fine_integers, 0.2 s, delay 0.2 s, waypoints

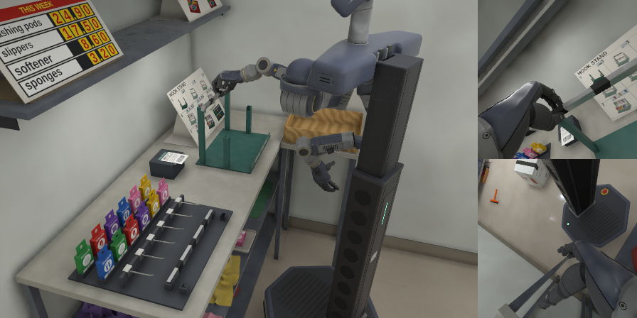R 147 -229 -22, -10 -90 -43, -49 42 -76, 96, tips 15 -12 123, 21 106 124, 4 106 125, -13 107 122, -28 104 102. L 580 52 331, 38 22 -90, -81 -37 -44, 7, tips 15 -39 124, 24 -61 125, 6 -62 124, -10 -43 56, -22 -42 51. Base. Camera -536 1167 944, 58 -64 -51, -74 -68 1
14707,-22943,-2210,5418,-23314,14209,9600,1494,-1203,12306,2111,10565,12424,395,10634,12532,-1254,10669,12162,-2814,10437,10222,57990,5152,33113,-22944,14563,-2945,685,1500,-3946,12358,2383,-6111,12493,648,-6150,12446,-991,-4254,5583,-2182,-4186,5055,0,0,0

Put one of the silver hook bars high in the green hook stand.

14721,-22899,-2193,5367,-23315,14222,9600,1492,-1200,12307,2112,10562,12425,393,10631,12533,-1256,10666,12164,-2815,10434,10224,65144,-828,33274,-22711,14381,-3245,0,1692,-5591,11721,2188,-5253,12219,593,-5372,12100,-948,-4136,5691,-2107,-4092,5119,-29,-12,2
